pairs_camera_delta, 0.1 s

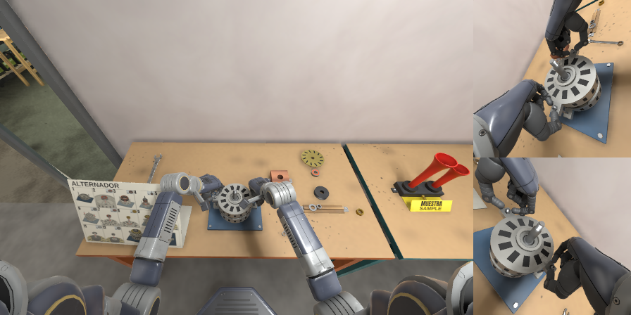R 74 164 765, 1 65 76, -34 -71 61, 7, tips 17 31 107, 18 60 109, 6 45 63, -10 43 57, -22 42 51. L -92 161 769, 0 64 76, -71 53 -45, 6, tips 20 -31 107, 18 -60 108, 7 -45 63, -10 -42 56, -22 -42 51. Base. Head 0 50. Camera 810, 0 -64 -77

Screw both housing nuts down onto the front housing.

R: position x=+1 y=-1 z=+0 rotation rx=+0.0 ry=-13.8 rz=-16.5 grip=-1 thumb thumb_x=+0 thumb_y=+0 thumb_z=-1 index index_x=-1 index_y=+2 index_z=-1 middle middle_x=+0 middle_y=-2 middle_z=+7 ring ring_x=+0 ring_y=-1 ring_z=+4 little little_x=+0 little_y=-1 little_z=+3 | L: position x=+1 y=+1 z=-2 rotation rx=+0.0 ry=-13.8 rz=-16.5 grip=+1 thumb thumb_x=-2 thumb_y=+0 thumb_z=-1 index index_x=+0 index_y=-3 index_z=+0 middle middle_x=+0 middle_y=+2 middle_z=+7 ring ring_x=+0 ring_y=+1 ring_z=+6 little little_x=+1 little_y=+2 little_z=+5 | base forward=+0 left=+0 turn_left=+0.0
